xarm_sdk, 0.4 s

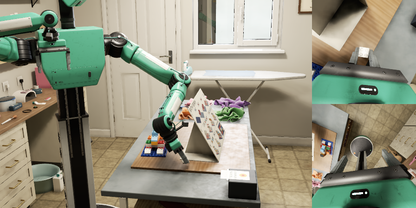R 404 -131 1347, 0 0 -100, 0 -100 0, 110. L 585 397 893, 12 48 -87, 97 -25 0, 31. Base. Camera 1979 -308 1604, -89 36 -27, 39 92 -3
right.set_servo_cartesian([403.6, -130.7, 1347.5, 180.0, 0.1, 0.0])
right.set_gripper_position(850)
left.set_servo_cartesian([585.3, 397.3, 893.0, 180.0, -29.7, 75.8])
left.set_gripper_position(239)
base.move(0.0, 0.0, 0.0)

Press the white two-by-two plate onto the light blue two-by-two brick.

right.set_servo_cartesian([403.9, -130.6, 1347.4, 180.0, 0.1, 0.0])
left.set_servo_cartesian([564.9, 365.4, 918.3, 180.1, -29.7, 74.8])
left.set_gripper_position(163)
